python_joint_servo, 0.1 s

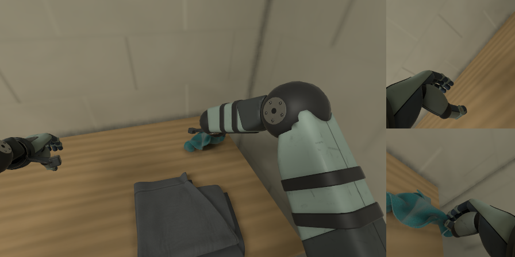R joints 130 7 15 85 42 5 17, 655 -292 134, 20 -15 -97, 79 -56 25, 0, tips 14 40 101, 17 51 106, 4 51 105, -11 45 102. L joints 151 36 31 109 36 8 -26, 585 233 235, 27 -1 -96, -96 2 -27, 50, tips 12 -8 104, 17 -71 105, 3 -71 105, -10 -72 103. Torso joints 659. Base. Head -17 37. Camera 138 -25 605, 76 -23 -61, -29 -96 0
right.servo_j([2.265, 0.121, 0.270, 1.483, 0.728, 0.081, 0.292])
right.gripper.move(0.000)
right.move_thumb(0.014, 0.040, 0.101)
right.move_index(0.017, 0.051, 0.106)
right.move_middle(0.004, 0.051, 0.105)
right.move_ring(-0.011, 0.045, 0.102)
left.servo_j([2.636, 0.622, 0.546, 1.904, 0.620, 0.143, -0.445])
left.gripper.move(0.050)
left.move_thumb(0.012, -0.008, 0.104)
left.move_index(0.017, -0.071, 0.105)
left.move_middle(0.003, -0.071, 0.105)
left.move_ring(-0.010, -0.072, 0.103)
torso.move(0.659)
base.move(0.000, 0.000, 0.000)
head.move(-0.299, 0.652)

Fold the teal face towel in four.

right.servo_j([2.331, 0.117, 0.288, 1.484, 0.737, 0.073, 0.247])
right.move_thumb(0.017, 0.066, 0.084)
right.move_index(0.017, 0.028, 0.095)
right.move_middle(0.004, 0.040, 0.100)
left.servo_j([2.638, 0.621, 0.547, 1.903, 0.621, 0.140, -0.445])
torso.move(0.658)
